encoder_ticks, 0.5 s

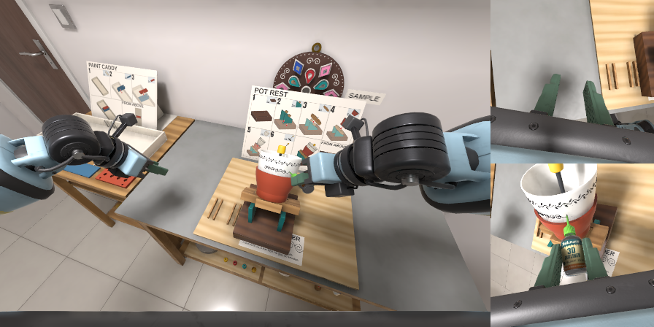R joints 100 52 -71 136 -111 77 77, 434 -133 1011, 41 34 -85, 16 -94 -30, 29. L joints 85 62 -63 116 -109 66 16, 526 249 955, 43 -32 -85, -59 -81 1, 34. Torso joints 434. Base. Head 0 47. Camera 178 0 1345, 68 0 -73, 0 -100 0
3184,2643,1242,3591,782,2929,2920,29,3021,2752,1335,3373,811,2803,2228,34,434,0,0,2048,2048,2582

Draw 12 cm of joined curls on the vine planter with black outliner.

3189,2631,1244,3588,784,2936,2926,26,3021,2752,1335,3373,811,2803,2229,34,434,0,0,2048,2048,2581
